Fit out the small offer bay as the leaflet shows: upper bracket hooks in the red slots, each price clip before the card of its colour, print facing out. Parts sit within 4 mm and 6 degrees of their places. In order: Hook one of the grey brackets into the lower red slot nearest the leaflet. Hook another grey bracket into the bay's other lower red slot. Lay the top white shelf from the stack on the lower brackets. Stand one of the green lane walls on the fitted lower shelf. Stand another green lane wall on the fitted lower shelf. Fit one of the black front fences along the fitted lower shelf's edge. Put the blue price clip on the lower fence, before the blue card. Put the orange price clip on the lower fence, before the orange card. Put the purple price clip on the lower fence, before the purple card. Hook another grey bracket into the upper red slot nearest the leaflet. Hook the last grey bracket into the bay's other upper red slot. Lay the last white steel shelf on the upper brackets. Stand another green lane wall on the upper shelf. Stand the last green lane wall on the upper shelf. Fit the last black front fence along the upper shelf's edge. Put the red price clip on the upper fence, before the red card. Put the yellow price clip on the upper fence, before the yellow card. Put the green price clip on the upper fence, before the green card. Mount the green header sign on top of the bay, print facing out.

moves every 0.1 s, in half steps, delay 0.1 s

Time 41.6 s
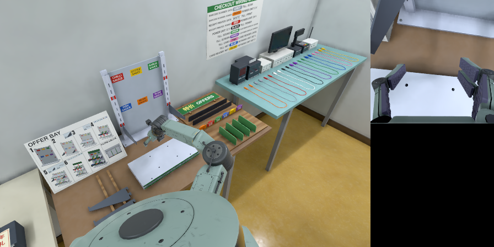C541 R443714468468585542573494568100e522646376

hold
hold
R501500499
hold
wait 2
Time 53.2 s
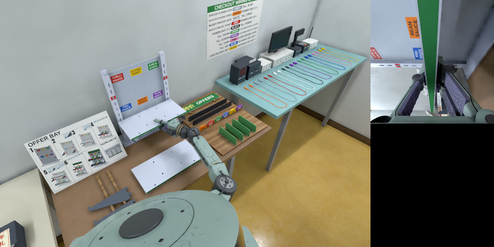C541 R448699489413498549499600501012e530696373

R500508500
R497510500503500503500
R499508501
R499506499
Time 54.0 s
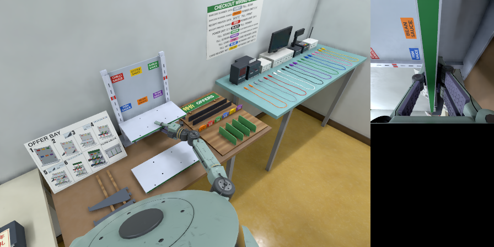C541 R448704490413497549498600502012e528700373

R497508503
hold
R499506501
hold
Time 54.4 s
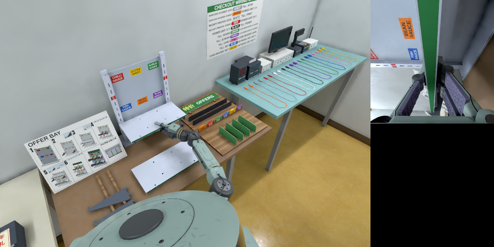C541 R448705490413497549497600502012e527701373

hold
R499508501500500500520
R500508500
hold
R505502494
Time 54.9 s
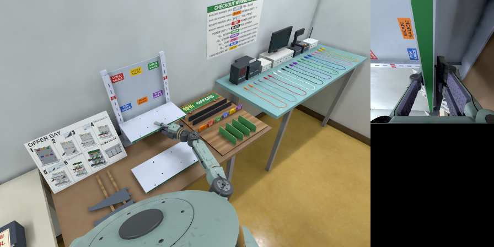C541 R448706490413497549498600502022e527701374

R526500477e533496478
R550500456e560498457
R573498434501500496500e582498436
R585496418502498491492
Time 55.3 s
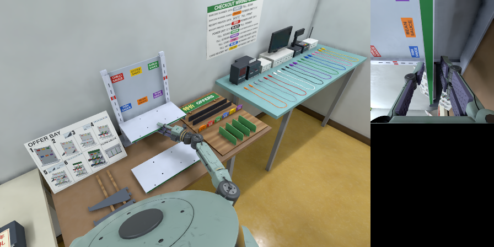C541 R454706484413497550497600502032e533701369

R584486403506490473500
R572478396509482454500
R561474391507478439500
R558480388501478433500
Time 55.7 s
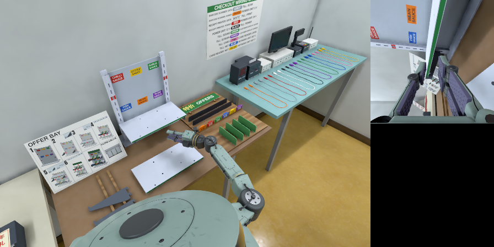C541 R470703464411514544519598508024e552692354

R558484385491478433500
R556488387482478433500
R546492407481482443500e489346458
R536492430485488457500e481386470
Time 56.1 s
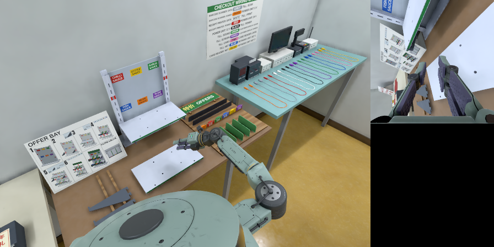C541 R482699441422556530560580508024e561658341

R521498462492492476500e486440485
hold
hold
hold
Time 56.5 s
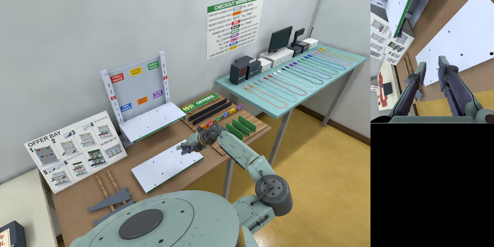C541 R485699435430567524570571507024e559643336

hold
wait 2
R497498500
hold
hold
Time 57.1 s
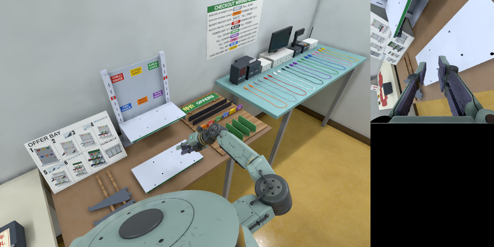C541 R485699435430568523571571507024e558643337

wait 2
B501498501
B503495502
B504492503
B506489504
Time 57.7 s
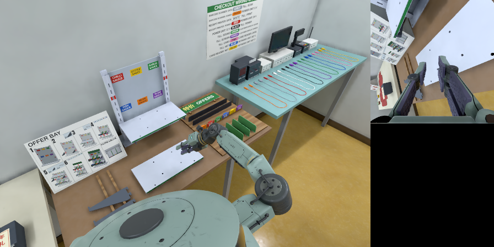C541 R485699435430568523571570507024e559643337

B508485505
B510482507
B511479508
B512476509
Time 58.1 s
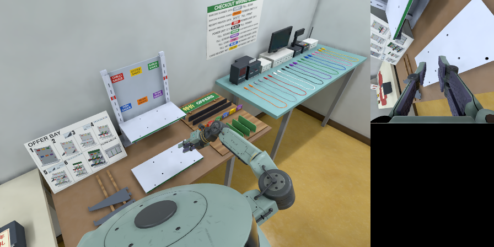C541 R488699439430568522570570508024e563642342

B514473510
B516470511
B518468513
B519466514
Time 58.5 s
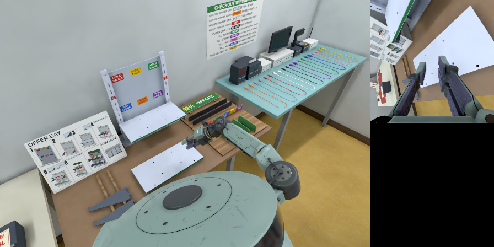C541 R493699445429568520570571510024e571642350

B519464514
B520461514
B522459515
B524457517
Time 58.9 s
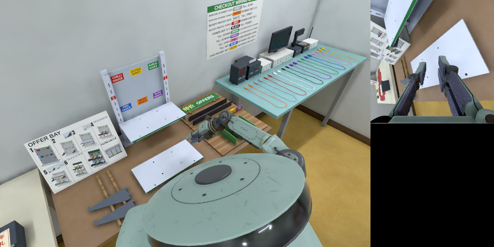C541 R499699453428568517570571513024e580642362

R501502501 B524457517
B524456517
B525453518
B525452518
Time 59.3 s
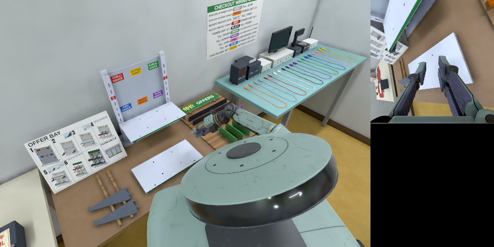C541 R506699465428568514569570516024e592643377

B525452518
B526453518
B526452519
B526452518
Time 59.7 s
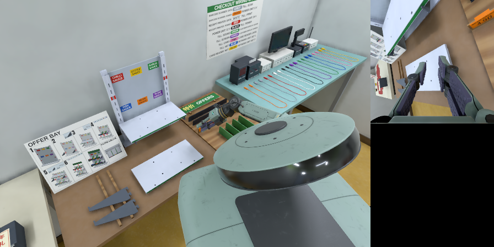C541 R514698477427568510568571520024e604643394

B526453518
B525454518
B525454518
B524455517
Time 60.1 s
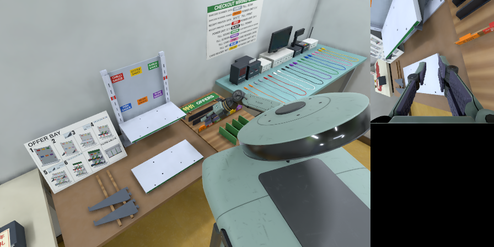C541 R520699490427568506567570523024e615643412

B523458516
B522459516
B522460516
B520462515
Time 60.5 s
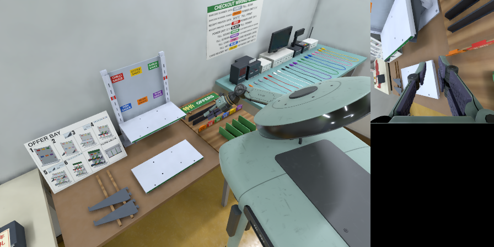C541 R526699502426568503566571526024e624643428

B519464513
B518466512
B516469512
B515471512
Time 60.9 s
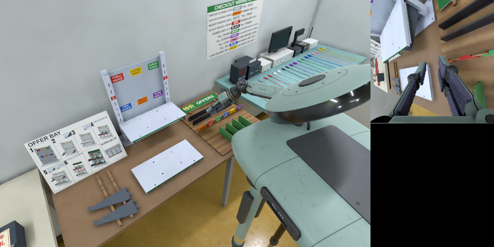C541 R530699512426568500565571529024e631643442

B513475510
B512478508
B510481507
B509483506
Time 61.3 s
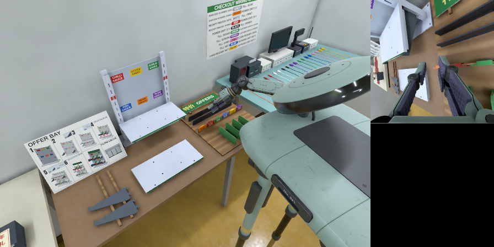C541 R533699520426568498564571531024e636643453

B507487505
B505490504
B503494503
hold
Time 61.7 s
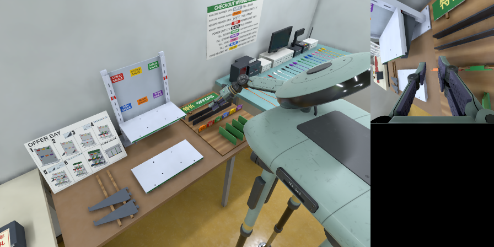C541 R534699524426568496563571532024e638643458

hold
hold
hold
hold
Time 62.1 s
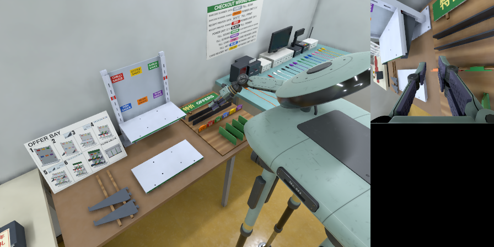C541 R534699524426568496563571532024e638643459

R514494478505498494500e517496481
R531486453509498487500e537494458
R551476428516496479500e554490433
R563474414519496476500e558490420
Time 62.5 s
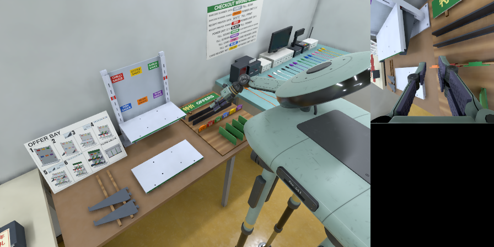C541 R537697520429571498566567535024e642642455

R573482410522494469500e558490412
R575492417526494465500e548496417
R573516437530492457500e539510436
R567542461532492456500e529526462
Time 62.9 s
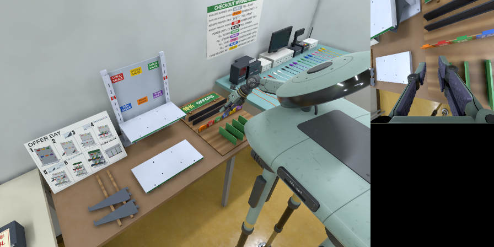C541 R551694502445583509576545546024e653640438

R552572496529492459500e514528496
R538592518526492462500e498512517
R523586526520494472500
R515566519515496481500e490506523
